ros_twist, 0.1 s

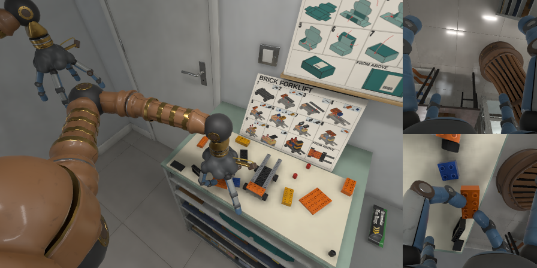R 317 -577 67, 0 0 -100, -12 99 0, 25, tips 0 -22 163, 132 0 168, 0 23 163, -133 0 167. L 745 -119 335, 0 0 -100, 0 -100 0, 195, tips 0 110 179, 110 0 179, 0 -110 179, -110 0 179. Base. Camera -73 -448 748, 69 -14 -71, -29 -95 -9

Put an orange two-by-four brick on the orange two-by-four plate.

right_twist: {linear: {x: -0.099, y: -0.180, z: 0.061}, angular: {x: -0.01, y: 0.00, z: -0.40}}
right_gripper: {position: 0.010}
right_thumb: {thumb_x: 0.000, thumb_y: 0.000, thumb_z: 0.000}
right_index: {index_x: 0.000, index_y: 0.000, index_z: 0.000}
right_middle: {middle_x: 0.000, middle_y: 0.000, middle_z: 0.000}
right_ring: {ring_x: 0.000, ring_y: 0.000, ring_z: 0.000}
left_twist: {linear: {x: 0.000, y: 0.000, z: 0.000}, angular: {x: 0.00, y: 0.00, z: 0.00}}
left_gripper: {position: 0.195}
left_thumb: {thumb_x: 0.000, thumb_y: 0.000, thumb_z: 0.000}
left_index: {index_x: 0.000, index_y: 0.000, index_z: 0.000}
left_middle: {middle_x: 0.000, middle_y: 0.000, middle_z: 0.000}
left_ring: {ring_x: 0.000, ring_y: 0.000, ring_z: 0.000}
cmd_vel: {linear: {x: 0.000, y: 0.000}, angular: {z: 0.00}}
